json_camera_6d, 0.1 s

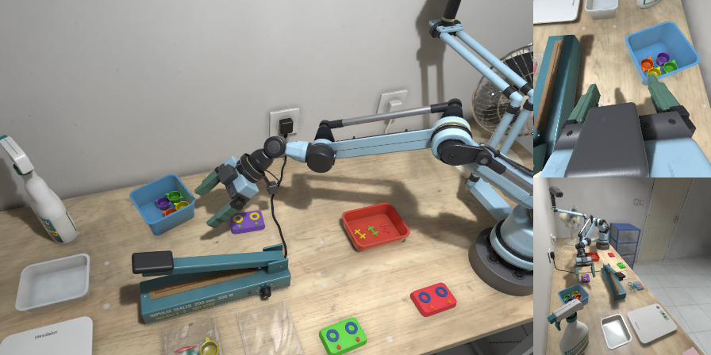R -137 66 890, -74 62 26, -39 -70 60, 88. Camera 766, 1 -71 -71
{"arm": {"position": [-0.137, 0.066, 0.890], "rotation": [-0.556, -0.341, -0.758, -0.385, -0.702, 0.599], "gripper": 0.088}}

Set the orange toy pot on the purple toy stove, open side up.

{"arm": {"position": [-0.165, 0.071, 0.883], "rotation": [-0.511, -0.311, -0.801, -0.441, -0.705, 0.555], "gripper": 0.088}}
